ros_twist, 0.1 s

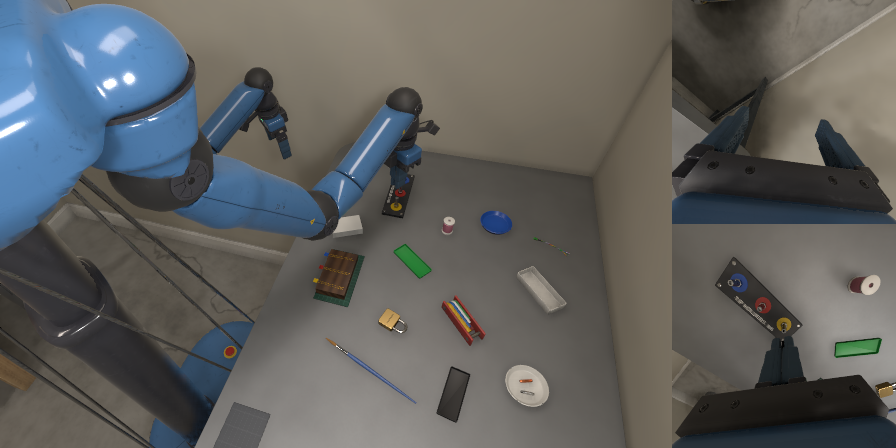R 608 -148 108, 0 0 -100, -11 -99 0, 5. L 526 254 57, 12 1 -99, 24 97 4, 94. Base. Camera -10 -620 834, 42 50 -76, 72 -69 -5

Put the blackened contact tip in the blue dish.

right_twist: {linear: {x: 0.000, y: 0.000, z: 0.000}, angular: {x: 0.00, y: 0.00, z: -1.76}}
right_gripper: {position: 0.000}
left_twist: {linear: {x: 0.000, y: 0.000, z: 0.000}, angular: {x: 0.00, y: 0.00, z: 0.00}}
left_gripper: {position: 0.094}
cmd_vel: {linear: {x: 0.000, y: 0.000}, angular: {z: 0.00}}
